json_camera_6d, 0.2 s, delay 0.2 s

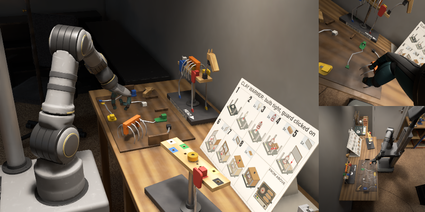R -149 5 1441, -17 81 56, 98 9 16, 17, tips 13 19 105, 13 60 105, 6 36 62. Base. Camera 761, 0 -90 -44
{"arm": {"position": [-0.149, 0.005, 1.441], "rotation": [-0.078, -0.579, 0.811, 0.983, 0.092, 0.160], "gripper": 0.017, "thumb": [0.013, 0.019, 0.105], "index": [0.013, 0.060, 0.105], "middle": [0.006, 0.036, 0.062]}, "base": [0.000, 0.000, 0.000]}

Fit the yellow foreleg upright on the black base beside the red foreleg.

{"arm": {"position": [-0.188, -0.001, 1.532], "rotation": [-0.270, -0.700, 0.661, 0.955, -0.106, 0.278], "gripper": 0.017, "thumb": [0.013, 0.019, 0.105], "index": [0.013, 0.060, 0.105], "middle": [0.006, 0.037, 0.061]}, "base": [0.000, 0.000, 0.000]}
